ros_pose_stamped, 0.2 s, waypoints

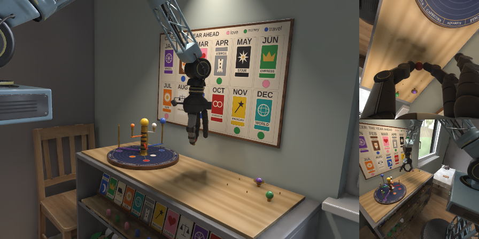R 715 -207 1052, 0 0 -100, 94 34 0, 18, tips 0 -22 175, 30 95 176, 0 19 177, -30 94 176. Camera -181 -782 1301, 80 58 -16, 59 -80 5
pose: {position: {x: 0.7149, y: -0.2071, z: 1.0523}, orientation: {x: 0.576, y: 0.817, z: 0.000, w: 0.001}}
gripper: {position: 0.0177}
thumb: {thumb_x: 0.0000, thumb_y: -0.0220, thumb_z: 0.1755}
index: {index_x: 0.0303, index_y: 0.0951, index_z: 0.1760}
middle: {middle_x: 0.0000, middle_y: 0.0190, middle_z: 0.1774}
ring: {ring_x: -0.0303, ring_y: 0.0942, ring_z: 0.1763}

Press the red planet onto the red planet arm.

pose: {position: {x: 0.7046, y: -0.1527, z: 1.0662}, orientation: {x: 0.639, y: 0.769, z: -0.002, w: -0.003}}
gripper: {position: 0.0031}
thumb: {thumb_x: 0.0000, thumb_y: -0.0135, thumb_z: 0.1724}
index: {index_x: 0.0303, index_y: 0.0949, index_z: 0.1760}
middle: {middle_x: 0.0000, middle_y: 0.0053, middle_z: 0.1725}
ring: {ring_x: -0.0303, ring_y: 0.0941, ring_z: 0.1763}
